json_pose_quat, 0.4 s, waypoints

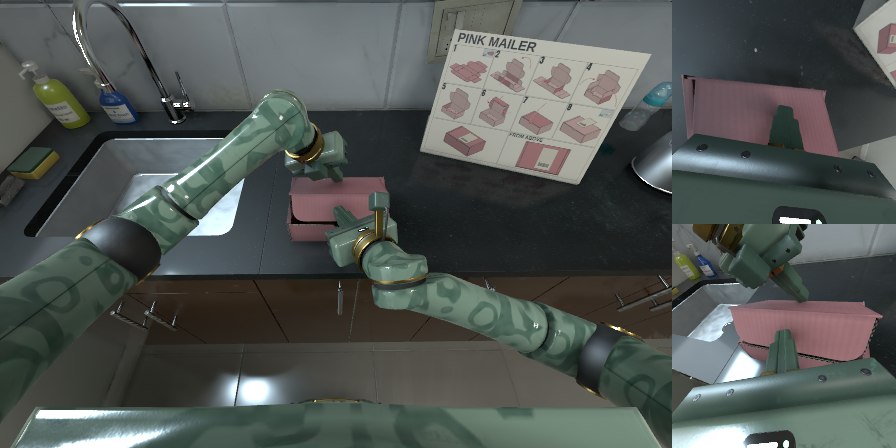R 460 -7 973, 84 38 -38, 41 -91 0, 0. L 567 -2 969, 29 -42 -86, -12 -91 40, 0. Base. Head 0 54. Camera 124 0 1405, 58 0 -81, 0 -100 0
{"right": {"position": [0.460, -0.007, 0.973], "rotation": [0.116, -0.811, -0.176, -0.545], "gripper": 0.000}, "left": {"position": [0.567, -0.002, 0.969], "rotation": [0.211, 0.964, -0.028, 0.156], "gripper": 0.000}, "base": [0.000, 0.000, 0.000], "head": [0.000, 0.948]}

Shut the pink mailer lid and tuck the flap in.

{"right": {"position": [0.468, -0.007, 0.957], "rotation": [0.115, -0.812, -0.176, -0.545]}, "left": {"position": [0.565, -0.003, 0.964], "rotation": [0.212, 0.965, -0.026, 0.155], "gripper": 0.004}, "head": [-0.001, 0.948]}
